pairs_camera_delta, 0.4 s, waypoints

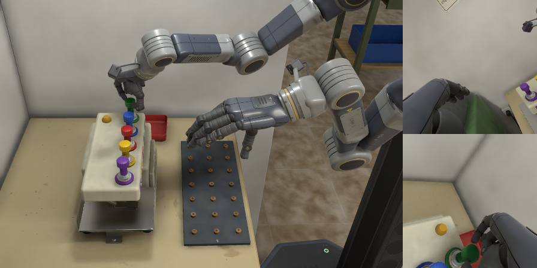R -187 -77 1175, -4 78 62, -65 -49 58, 21, tips 17 22 106, 17 70 108, 6 45 62, -10 43 56, -22 41 51. L 33 19 828, -50 72 48, 85 32 41, 96, tips 15 12 123, 21 -106 124, 4 -106 125, -13 -107 122, -28 -104 102. Base. Camera 1661, 4 -79 -62

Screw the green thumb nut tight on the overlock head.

R: position x=+0 y=+0 z=+0 rotation rx=+1.3 ry=-25.7 rz=-20.2 grip=-2 thumb thumb_x=+0 thumb_y=+1 thumb_z=+0 index index_x=-1 index_y=+1 index_z=+0 middle middle_x=+0 middle_y=-1 middle_z=+9 ring ring_x=+0 ring_y=-3 ring_z=+6 little little_x=+0 little_y=-2 little_z=+5 | L: position x=+1 y=-1 z=+0 rotation rx=+0.0 ry=+0.0 rz=+0.1 | base forward=+0 left=+0 turn_left=+0.0
